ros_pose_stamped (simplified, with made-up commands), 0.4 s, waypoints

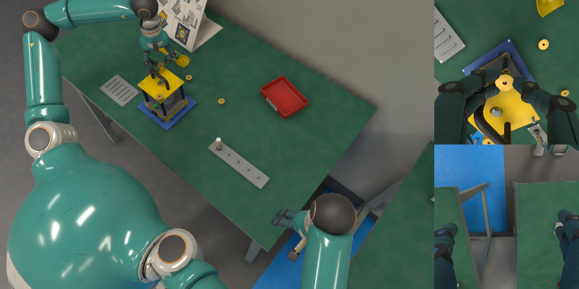R 322 -427 204, 1 1 -100, 0 100 1, 126, tips 0 -75 146, 12 74 147, -12 74 147. L 515 254 152, 0 0 -100, 81 -59 0, 14, tips 0 16 145, 12 -15 146, -12 -16 146. Base. Camera 98 -376 968, 33 31 -89, 65 -76 -2
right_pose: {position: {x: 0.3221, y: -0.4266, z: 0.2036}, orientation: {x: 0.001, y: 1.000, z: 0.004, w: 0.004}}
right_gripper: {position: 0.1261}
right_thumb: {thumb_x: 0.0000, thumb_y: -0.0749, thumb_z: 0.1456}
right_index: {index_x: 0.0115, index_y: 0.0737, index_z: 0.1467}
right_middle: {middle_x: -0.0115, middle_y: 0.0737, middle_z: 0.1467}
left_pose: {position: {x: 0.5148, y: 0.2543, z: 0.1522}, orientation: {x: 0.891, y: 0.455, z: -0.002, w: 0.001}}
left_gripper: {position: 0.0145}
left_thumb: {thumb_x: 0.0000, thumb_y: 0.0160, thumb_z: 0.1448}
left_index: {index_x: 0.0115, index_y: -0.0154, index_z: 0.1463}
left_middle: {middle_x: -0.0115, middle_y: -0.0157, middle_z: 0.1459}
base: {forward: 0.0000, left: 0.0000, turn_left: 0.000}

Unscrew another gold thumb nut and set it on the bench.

right_pose: {position: {x: 0.3220, y: -0.4268, z: 0.2034}, orientation: {x: 0.001, y: 1.000, z: 0.004, w: 0.004}}
right_index: {index_x: 0.0115, index_y: 0.0736, index_z: 0.1468}
left_pose: {position: {x: 0.5152, y: 0.2547, z: 0.1529}, orientation: {x: 0.817, y: 0.577, z: -0.004, w: 0.002}}
left_gripper: {position: 0.0003}
left_thumb: {thumb_x: 0.0000, thumb_y: 0.0111, thumb_z: 0.1431}
left_index: {index_x: 0.0115, index_y: -0.0115, index_z: 0.1444}
left_middle: {middle_x: -0.0115, middle_y: -0.0117, middle_z: 0.1449}
